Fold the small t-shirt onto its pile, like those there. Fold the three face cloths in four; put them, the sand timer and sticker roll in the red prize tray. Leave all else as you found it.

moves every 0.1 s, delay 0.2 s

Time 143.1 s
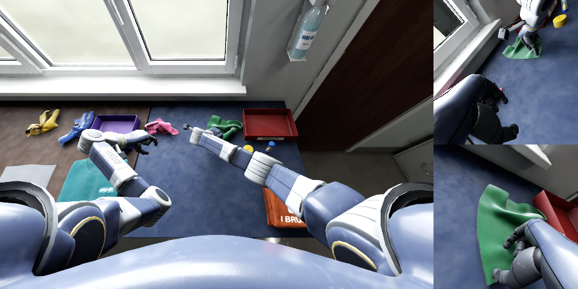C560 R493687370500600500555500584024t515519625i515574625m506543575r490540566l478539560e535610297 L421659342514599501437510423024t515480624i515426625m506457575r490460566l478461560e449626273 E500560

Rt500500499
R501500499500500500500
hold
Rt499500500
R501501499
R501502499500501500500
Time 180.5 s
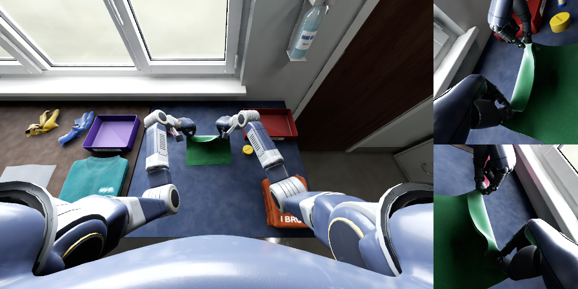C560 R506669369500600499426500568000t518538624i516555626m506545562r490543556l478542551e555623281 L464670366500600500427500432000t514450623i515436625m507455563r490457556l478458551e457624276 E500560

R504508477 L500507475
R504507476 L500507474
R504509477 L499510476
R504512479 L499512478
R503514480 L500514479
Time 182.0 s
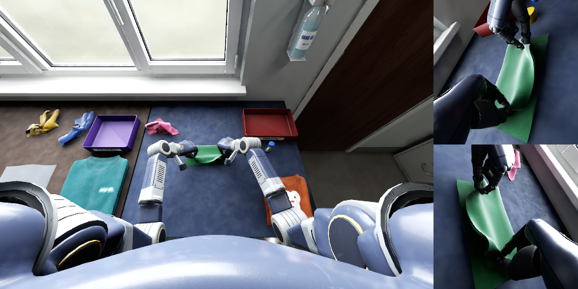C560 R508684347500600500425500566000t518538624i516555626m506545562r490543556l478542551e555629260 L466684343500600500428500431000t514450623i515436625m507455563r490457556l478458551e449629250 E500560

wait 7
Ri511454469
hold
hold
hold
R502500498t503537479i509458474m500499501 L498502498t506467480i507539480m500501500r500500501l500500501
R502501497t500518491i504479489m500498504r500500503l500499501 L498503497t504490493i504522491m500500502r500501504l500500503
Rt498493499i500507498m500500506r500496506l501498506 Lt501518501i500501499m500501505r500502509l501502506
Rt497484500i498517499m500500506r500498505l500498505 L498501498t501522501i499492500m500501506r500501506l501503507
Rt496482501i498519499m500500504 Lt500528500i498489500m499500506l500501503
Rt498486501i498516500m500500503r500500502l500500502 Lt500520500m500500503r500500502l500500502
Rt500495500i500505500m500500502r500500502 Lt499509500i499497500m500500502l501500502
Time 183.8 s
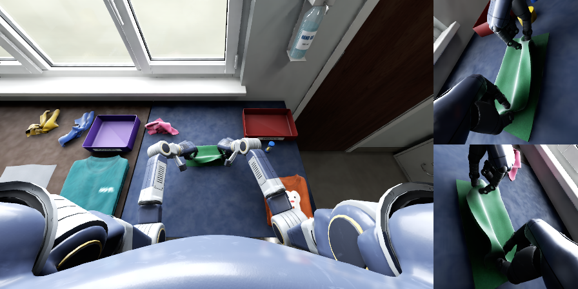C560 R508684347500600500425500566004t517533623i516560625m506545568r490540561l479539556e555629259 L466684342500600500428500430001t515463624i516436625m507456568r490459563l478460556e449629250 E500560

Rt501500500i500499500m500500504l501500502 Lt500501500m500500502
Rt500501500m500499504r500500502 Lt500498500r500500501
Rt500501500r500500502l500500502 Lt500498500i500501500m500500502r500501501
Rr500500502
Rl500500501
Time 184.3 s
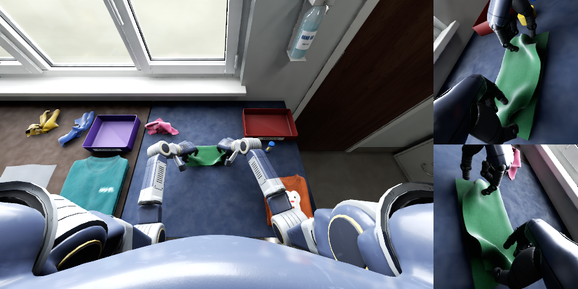C560 R509684347501600500425501567022t515521624i515573625m506544573r490541564l479539558e555629259 L465685342499600500428500430023t515479624i515427625m506456572r490459565l479461559e449629250 E500560

Lm500501501
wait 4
R499499499
hold
hold
hold
R501494499t500490500i500509500 L500495499t500508500i500492500
R501487499t500485500i500514500 L500490498
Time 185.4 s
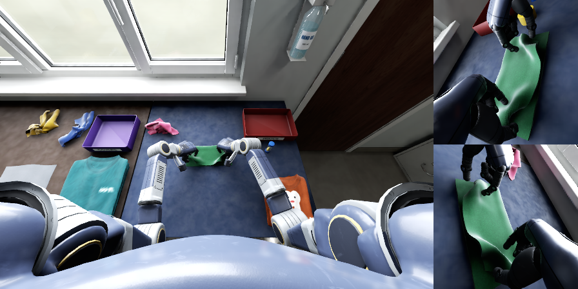C560 R508684347501600500426501567021t515521624i515572625m506543574r490541566l478539559e555629259 L465685342499600500428500430021t515478624i515428625m507457574r490460566l479461559e449629250 E500560

R502480498 L499485498
R502476497501499501500i500507500 L498481498499501499500
R501479497503495499500 L494476498
R500485497505490497500 L490473498
R499488497507488497500 L484475497
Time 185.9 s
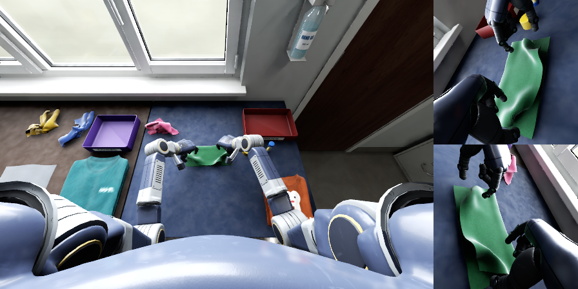C560 R509676347500600501425500566042t515507624i515586625m506543574r490541566l478539559e555629258 L465679342500600500428500431032t515486624i515420625m506457574r490460566l479461559e449629250 E500560

R499489497507488497500 L478479497
R499491497507488497500 L475483498
R499492497507488497500 L473486498500499500500
R498493497507488496500 L472489498
R498494497507488496500 L471491498
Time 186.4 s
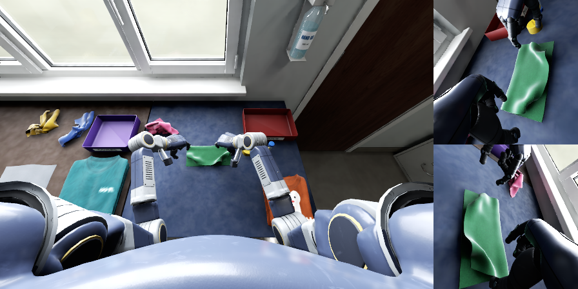C560 R509670346504599513413497549043t515506624i515586625m506543574r490541566l478539559e555629257 L455667341500600500428500431033t515486624i515420625m506457574r490460566l479461559e450629252 E500560

R497496497507488497500 L470493499
R496497498506488497500 L470495499
R496498498506489497500 L474497499
R497498498505491498500 L479498498e503498514
R498499498503494498500 L484498499
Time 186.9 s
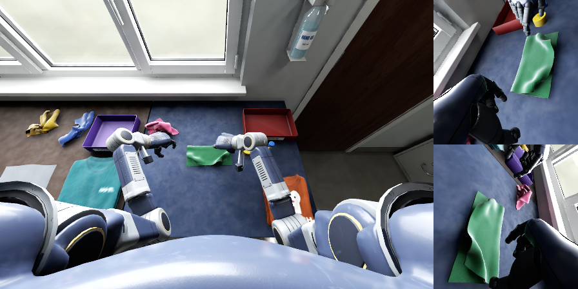C560 R508667345506596527404498528043t515506624i515586625m506543574r490541566l478539559e555629256 L439662340501600500428500430033t515486624i515420625m506457574r490460566l479461559e451629259 E500560

R498500499502496499500 L490499499
R499500499 L494500499
R500499499501499500500
hold
L501499499
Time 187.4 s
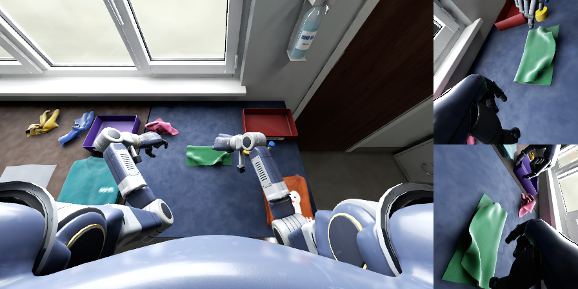C560 R506667345505594533401500517043t515506624i515586625m506543574r490541566l478539559e555629256 L431662340500600499428500430033t515486624i515420625m506457574r490460566l479461559e451628264 E500560

hold
hold
R493502500501498500500
R484506501502496500500
R475511502504493501500
R471517503506490502500
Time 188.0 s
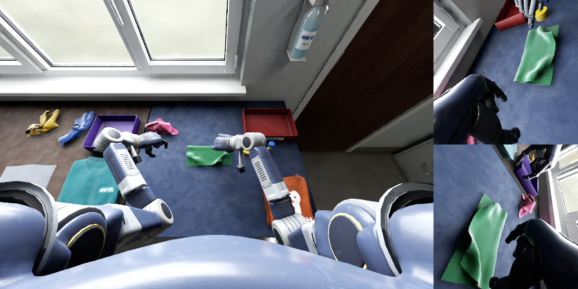C560 R505667346505594534401500515043t515506624i515586625m506543574r490541566l478539559e555629256 L431662340500600499428500430033t515486624i515420625m506457574r490460566l479461559e451628264 E500560

R474523503506490501500
R480527503505491501500
R488525502503495501500
R494519501
R498510500
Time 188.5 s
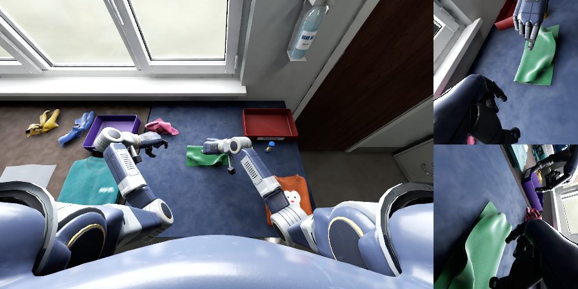C560 R491678348498591542400498499043t515506624i515586625m506543574r490541566l478539559e555628262 L431662340500600499428500430033t515486624i515420625m506457574r490460566l479461559e452628264 E500560

hold
hold
hold
R501502499
R501504499
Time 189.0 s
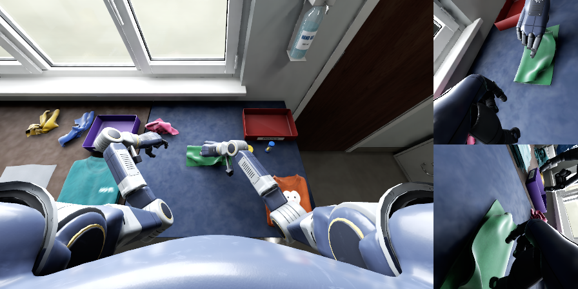C560 R490683348497590543400497498043t515506624i515586625m506543574r490541566l478539559e555628263 L431662340500600499428500430033t515486624i515420625m506457574r490460566l479461559e452628264 E500560

R500508499
R500510499
R500508499501499500500
R500505499
hold
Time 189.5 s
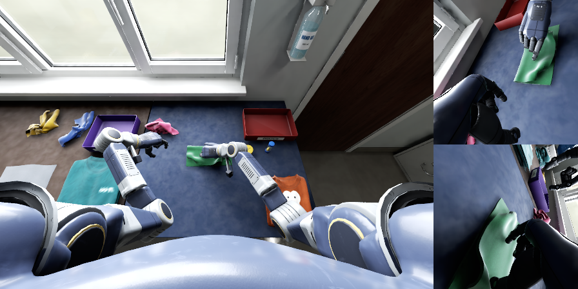C560 R490687348497590543400497498043t515506624i515586625m506543574r490541566l478539559e555628264 L431662340500600499428500430033t515486624i515420625m506457574r490460566l479461559e452628264 E500560

hold
R501502500499500501500t501505500i500495500
Rt501506500i500494500
Ri500494500
Rt502505500i501494500
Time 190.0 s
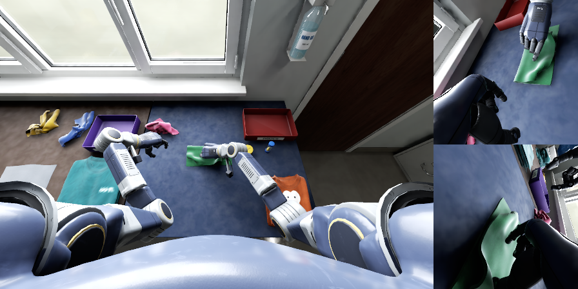C560 R489688349496590543400497497042t514507624i515585625m506543574r490541566l478539559e555628264 L431662340500600499428500430033t515486624i515420625m506457574r490460566l479461559e451628264 E500560

Rt502505500i500495500
Ri500495500
Rt502505500i500495500
Ri500495500
Rt502505500
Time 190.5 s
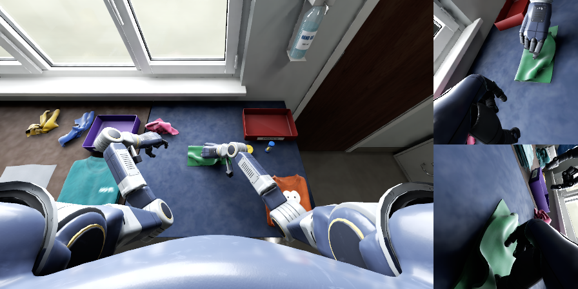C560 R490688349496590543400497497034t513511624i515578625m506543574r490541566l478539559e555628264 L431662340500600499428500430033t515486624i515420625m506457574r490460566l479461559e451628264 E500560

Rt502505500i500495500
Rt502505500
Rt502505501i500495500
Rt502505501i500495500
hold
Rt502505500i500495500
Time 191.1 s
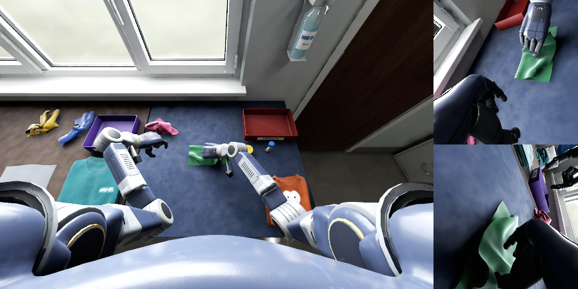C560 R490688349496590543400497497027t513515624i514572625m507543574r490541566l478539559e555628264 L431662340500600499428500430033t515486624i515420625m506457574r490460566l479461559e451628264 E500560

Rt502506500i500494500
Ri501494500
Rt502506500i501494500
Rt502506500i501493500
Rt502507500i501493500
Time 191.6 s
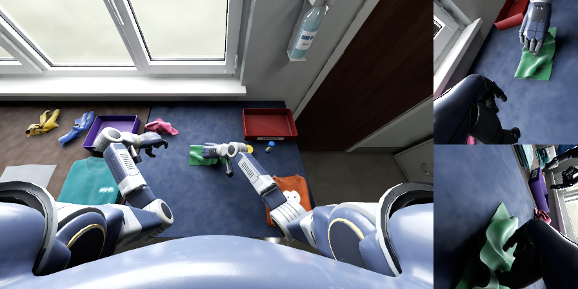C560 R490688349496590543400497497021t513519625i515567626m507543574r490541566l478539559e555628264 L431662340500600499428500430033t515486624i515420625m506457574r490460566l479461559e451628264 E500560

Rt502507500i501492500
Rt502508499i501490499
Rt503512498i502486496m500500499
Rt505530491i506470487m500500497r500500498l501500498
Rt507544481i509458475r500500497
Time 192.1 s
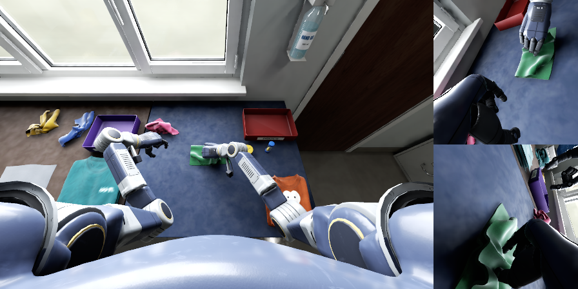C560 R489687349496590544400497497016t513522625i515563627m507543574r490541566l478539559e555628264 L431662340500600499428500430033t515486624i515420625m506457574r490460566l479461559e451628264 E500560

Rt507544478i509461474m500500497l501500497
R501503498i508465477m500500497r500500497
Rm500500497r500500497l500500498
Ri508465477m500500497l500500498
Rt507542479i509463476m500500497r500500497l500500498
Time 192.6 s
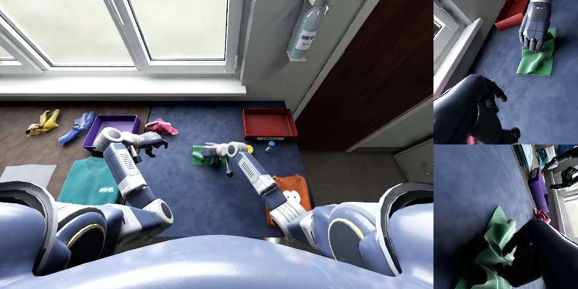C560 R489687349496590544400497497002t514530624i517552624m507543571r490541563l479539557e555628264 L431662340500600499428500430033t515486624i515420625m506457574r490460566l479461559e451628264 E500560

Rm500500497l501501498
Rt507542478i509462475m500500497r500501497l500501498
R501503498t507543477i509461474m500500497l500501498
R501500499l500501498
R501496499m500501498r499501498
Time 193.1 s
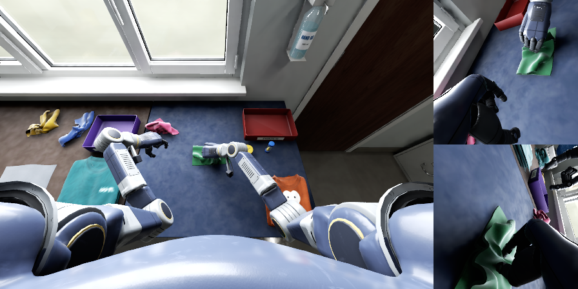C560 R489687349496590544400496497001t514531624i517552624m507544566r490541559l479540553e555628265 L431662340500600499428500430033t515486624i515420625m506457574r490460566l479461559e451628264 E500560

R501489499t507543477i509460473l500501499
R501483499
R500477499i509459473m500501499r500501499
R500474499i510458472
R501472500t509541478i510457472
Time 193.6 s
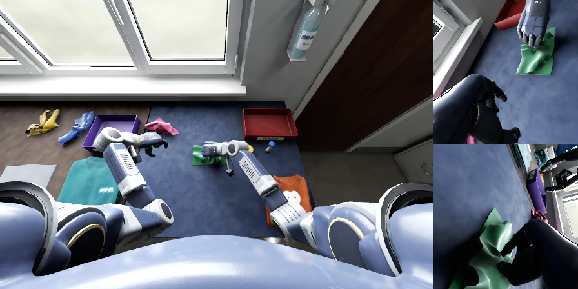C560 R490683348496590543400497497000t512534623i517553625m507545563r490542556l478542551e555628263 L431662340500600499428500430033t515486624i515420625m506457574r490460566l479461559e452628264 E500560

R501472500i510456471
R501472501
R502473503t510539478i510455469
R503473505
R503473505
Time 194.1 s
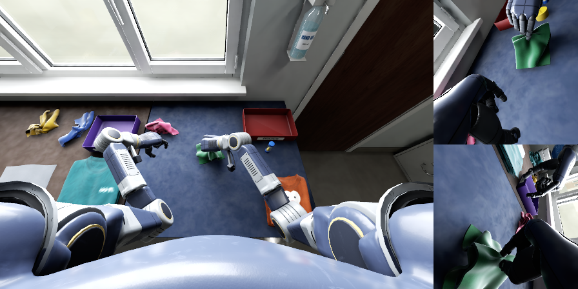C560 R490668349496590543400496497000t510538622i516554626m507545563r490543556l478542551e555628264 L431662340500600499428500430033t515486624i515420625m506457574r490460566l479461559e452628264 E500560

R503477505
R503482505
R502486503
R501490502
R501494501
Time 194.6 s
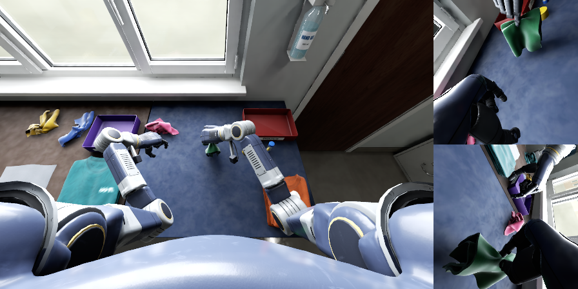C560 R491655352496590543400497497000t510538622i517554626m507545563r490543556l478542551e555627268 L431662340500600499428500430033t515486624i515420625m506457574r490460566l479461559e452628264 E500560

hold
hold
hold
hold
hold
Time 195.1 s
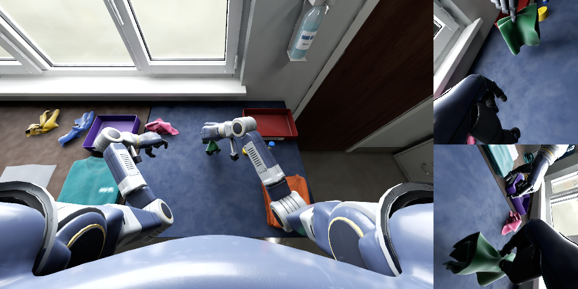C560 R491653353496590543400496497000t510538622i517554626m507545563r490543556l478542551e555627270 L431662340500600499428500430033t515486624i515420625m506457574r490460566l479461559e452628264 E500560

hold
hold
hold
hold
hold
